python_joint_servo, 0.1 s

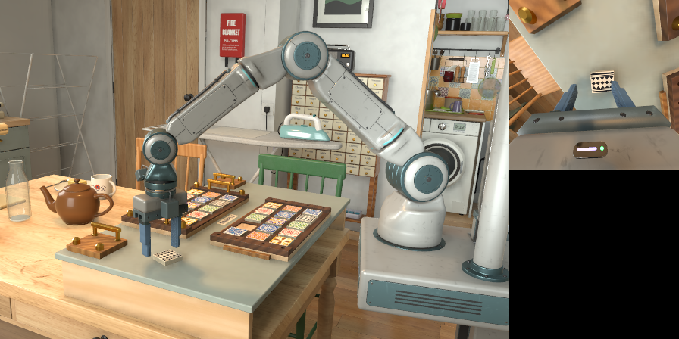R joints -19 43 4 87 -3 50 56, 601 214 149, 0 0 -100, -52 -85 0, 64. Torso joints 516. Base. Camera 201 1093 556, 21 -95 -23, -97 -23 4
arm.servo_j([-0.336, 0.756, 0.062, 1.510, -0.059, 0.876, 0.969])
arm.gripper.move(0.064)
torso.move(0.516)
base.move(0.000, 0.000, 0.000)

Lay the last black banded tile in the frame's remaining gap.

arm.servo_j([-0.319, 0.741, 0.060, 1.566, -0.059, 0.836, 0.954])
